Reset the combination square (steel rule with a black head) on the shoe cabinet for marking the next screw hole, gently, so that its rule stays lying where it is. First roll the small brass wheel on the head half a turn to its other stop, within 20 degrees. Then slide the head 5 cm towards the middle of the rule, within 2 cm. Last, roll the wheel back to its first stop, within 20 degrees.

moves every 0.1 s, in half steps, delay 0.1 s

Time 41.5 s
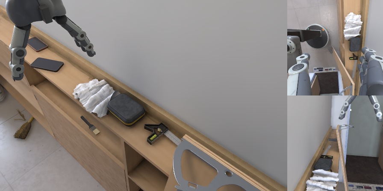C546 R442581370500600500577500564153t500408676i530590678m500590678r470590678e392499286

hold
Rt500509504i500495502m500495502r500495502
Rt500540512i500476509m500476509r500476509
Rt500581510i500449512m500449512r500449512
Rt500611490i500436509m500436509r500436509
Rt500602474i500443502m500443502r500443502
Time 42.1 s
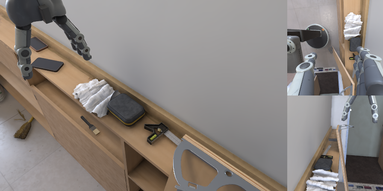C546 R442581370500600500577500564103t500441687i530568687m500568687r470568687e392499286

Ri500466498m500466498r500466498
Ri500489499m500494500r500489499
Rt500519488i500498499m500485498r500498499
Rt500512491i500495490m500467486r500495490
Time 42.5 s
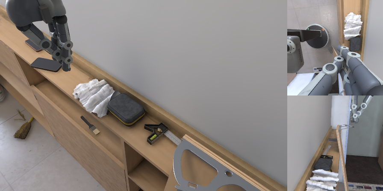C546 R442581370500600500577500564000t500520676i530514689m500535692r470514689e392499286

Rt500492500i500493470m500472467r500493470
Rt500483499i500501450m500477448r500501450
Rt500478501i500508457m500482452r500508457
Rt500478506i500510475m500481462r500510475
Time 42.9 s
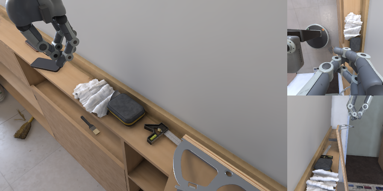C546 R442581370500600500577500564000t500522669i530504658m500537676r470504658e392499286

Rt500493499i500505492m500493482r500505492
Rt500493500i500503497m500501496r500503497
Rt500497499m500499495
R500500500500476500500t500498501m500498495
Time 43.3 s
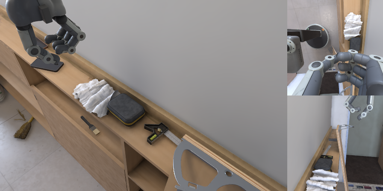C546 R442581370500600500577500564000t500502674i530513633m500518638r470513633e392499286

R500500500500440500500t500501500m500498496
R500500500500418500500t500500501
R500500500500414500500m500499499
R498500499500414500500t500499501
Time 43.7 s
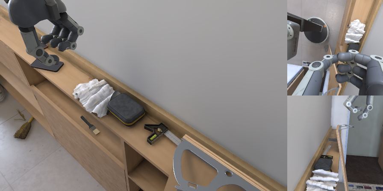C546 R442581370500600500546500589000t500500674i530514632m500516633r470514632e392499286

R498500499500414500500t500500501
R500498500500412500500m500499499
R501500498500412500500
R507506500499428497500
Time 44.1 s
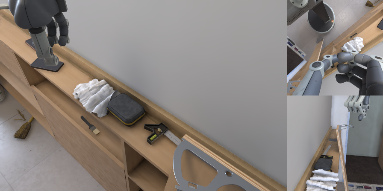C546 R442581370500600500481500598000t500499676i530514632m500515633r470514632e392499285

R516514501497448493500
R529524503497460491500
R539536503497464491500
R554548503497464491500
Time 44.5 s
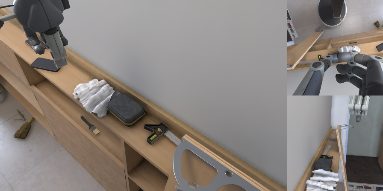C546 R445584370504600499440503580000t500500676i530514632m500515632r470514632e394499286

R564558502498464489500
R570562504498464489500
R570564504500464490500
R568566503500464490500e535514519
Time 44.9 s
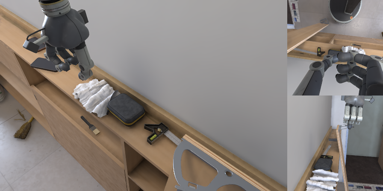C546 R459597371512599499420510560000t500500676i530514632m500515632r470514632e402501290

R568568503498464489500
R565568504499464487500
R568570503499464487500
R565570504501464488500
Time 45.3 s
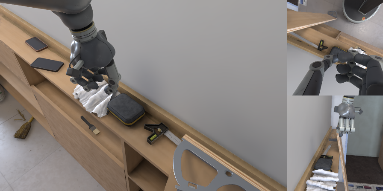C546 R475612372519598501408517535000t500500676i530514632m500515632r470514632e412505295

R565570504500464490500
R564570502498464489500
R564572502499464487500
R561570503501464488500
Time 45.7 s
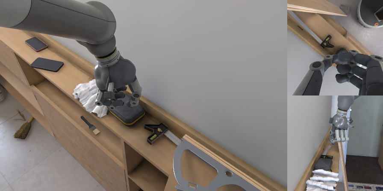C546 R489628373525597506403525508000t500500676i530514632m500515632r470514632e424512298

R558566503500464490500
R554560503498464489500
R545554502499464487500
R536544500501464488500
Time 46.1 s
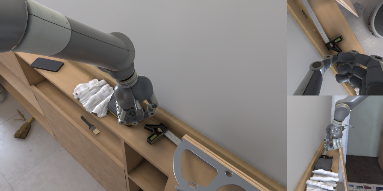C546 R502643374530595512407532480000t500500676i530514632m500515632r470514632e435520300

R528534498500464490500
R520524499498474492500
R514516500501490496500
R507510500
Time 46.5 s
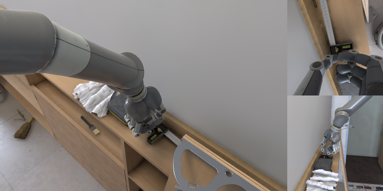C546 R509651374533593519418537457000t500500676i530514632m500515632r470514632e442525299

R503504499
hold
hold
hold
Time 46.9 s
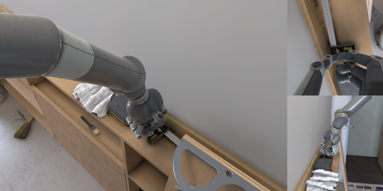C546 R510653374533592519418538457000t500500676i530514632m500515632r470514632e443526299

R501502498
R507510493500498500500
R515516489
R516516487
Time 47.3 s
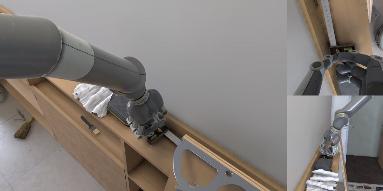C546 R511654373533592519418538457000t500500676i530514632m500515632r470514632e443526299

R511516491
R502522497
R496534499
R490546500496500499500t500500501e499514533
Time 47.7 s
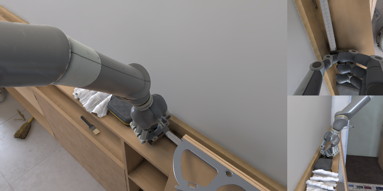C546 R514656372533592520419539457000t500500675i530514632m500515632r470514632e445528299

R489558502491500499500e496518545
R489558502487500498500t500502501e493520553
R489554502481500496500t500502502e489522558
R508504503503500502500
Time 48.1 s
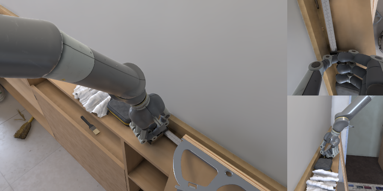C546 R513657372538591517421541455000t500499673i530514632m500515632r470514632e442527305

R509504501512500508500t500502503
Rt500501503
R496502502t500500501
hold
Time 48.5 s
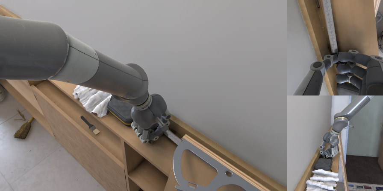C546 R514657373536591519420541455000t500501676i530514632m500515632r470514632e443528303

Rt500499500
hold
hold
hold
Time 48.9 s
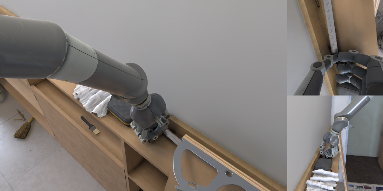C546 R514657373536591519421541455000t500501676i530514632m500515632r470514632e443528303

R501498498
R498494499t500499500
R491492503502502504500
R483490508502502508500
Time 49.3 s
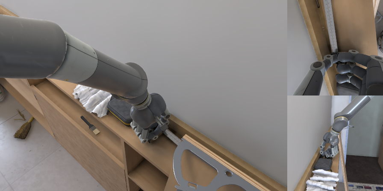C546 R514657373536591519420541455000t500500676i530514632m500515632r470514632e443527303

R489492505
hold
Rt500501500
hold
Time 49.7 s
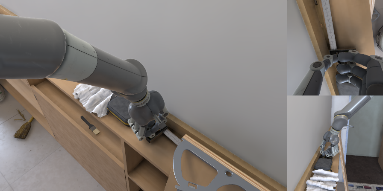C546 R512655374533592519419538456000t500499676i530514632m500515632r470514632e444527301

hold
R493492503502492501500
R488488507502486501500
R493490503501490498500
R497496501500496500500
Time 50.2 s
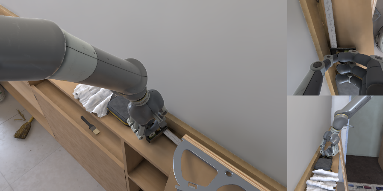C546 R510654375532592521421538452000t500500676i530514632m500515632r470514632e444527299

hold
hold
hold
R499500502
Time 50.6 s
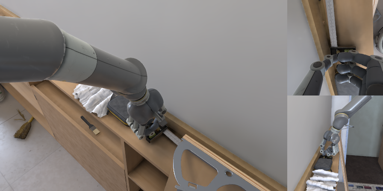C546 R510653375531592522422538451000t500500676i530514632m500515632r470514632e444526298

hold
hold
R507504490501500498500
R511512483
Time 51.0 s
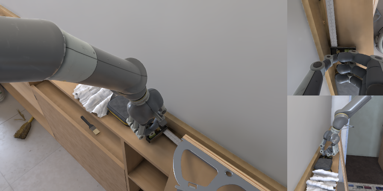C546 R510654375531592522422538451000t500500676i530514632m500515632r470514632e444526298

R506524487
R499532494
R492536502498500499500
R489548502494500498500t500499500
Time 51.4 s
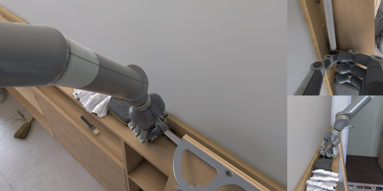C546 R512656373533591523423540451000t500500675i530514632m500515632r470514632e445527298

R489548502486502495500
R492544502480502494500
R492542502476500493500t500501502
R493540500474500492500
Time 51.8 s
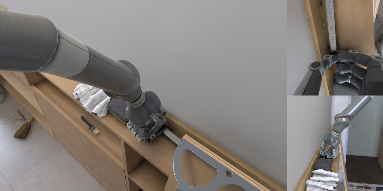C546 R511657374540591515425541448000t500499674i530514632m500515632r470514632e441527306

R494538501477502491500
R496538499477502491500t500502503
R497536498478500493500t500502503
R498534496485500494500t500502503
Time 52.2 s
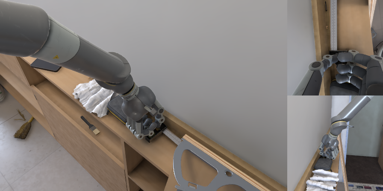C546 R510657375548588500429539441000t500499675i530514632m500515632r470514632e435528317

R501530496t500502502
R503524492503502507500t500502502
R504518491511502512500
R504508491518500517500
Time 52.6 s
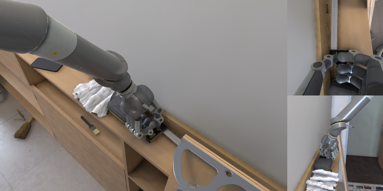C546 R510656375549587498429539441000t500501676i530514632m500515632r470514632e433529320

R505500493524500519500t500500501
R505492493526500518500t500499501
R501488498526500518500t500499501
R499486504525500517500t500499499
